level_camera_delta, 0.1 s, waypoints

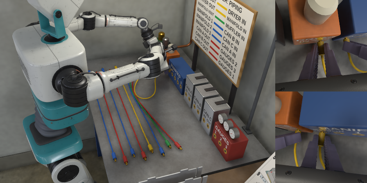R 159 911 1386, 26 82 52, 25 46 -85, 14. L 138 909 1463, 44 87 -20, 26 -34 -90, 14. Base. Camera 1815, 0 61 79, 100 0 0

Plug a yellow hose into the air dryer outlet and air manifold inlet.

R501501500501502498486 L499501499501499497486 B501500499
